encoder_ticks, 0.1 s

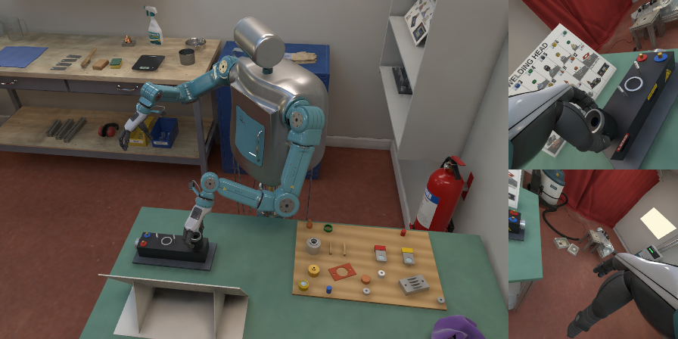R joints 29 47 -16 118 40 -90 31, 472 -315 249, 0 0 -100, 100 0 0, 96, tips 15 -12 123, 21 106 124, 4 106 125. L joints 24 15 -35 104 -8 -96 61, 477 174 110, 1 -1 -100, -87 -49 0, 53, tips 15 -12 124, 24 -80 125, 7 -80 125. Torso joints 448. Base. Camera 866 1157 1283, -43 -64 -64, -83 56 -1
2382,2587,1865,3395,2507,1028,2400,96,15,-12,123,21,106,124,4,106,125,2321,2219,1648,3234,1955,958,2747,53,15,-12,124,24,-80,125,7,-80,125,448,0,0,2048

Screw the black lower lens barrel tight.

2382,2587,1865,3395,2508,1029,2400,96,15,-12,123,21,106,124,4,106,125,2353,2102,1672,3125,1810,820,2921,53,15,-13,124,24,-80,125,7,-80,125,448,0,0,2048
